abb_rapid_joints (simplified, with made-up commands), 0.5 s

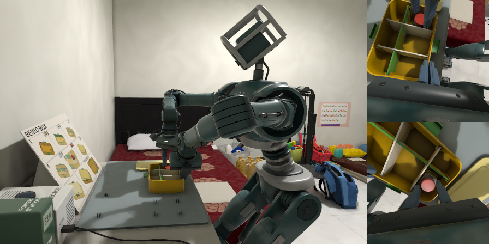R joints 90 30 -99 116 -94 82 -143, 368 -72 62, 0 -1 -100, 76 -65 0, 40. L joints 98 49 -120 130 -93 32 -13, 325 55 57, 1 -60 -80, -100 -1 0, 2. Torso joints 304. Base. Camera 451 1020 422, -13 -98 -16, -99 12 1
T_ROB_R: MoveAbsJ [89.9,29.6,-99.4,115.8,-94.3,81.8,-142.8], v10, fine, tool0;
T_ROB_R: g_MoveTo 39.8;
T_ROB_L: MoveAbsJ [98.0,48.7,-120.1,129.9,-93.5,32.1,-13.2], v10, fine, tool0;
T_ROB_L: g_MoveTo 2.3;
Set_torso [304.0];
Set_base [0.0,0.0,0.0];

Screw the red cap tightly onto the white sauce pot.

T_ROB_R: MoveAbsJ [88.9,29.5,-100.2,115.4,-95.7,81.0,-142.5], v30, fine, tool0;
T_ROB_L: MoveAbsJ [97.9,48.6,-120.2,129.9,-93.7,32.1,-13.1], v10, fine, tool0;
T_ROB_L: g_MoveTo 0.1;
Set_base [-0.1,0.2,0.0];
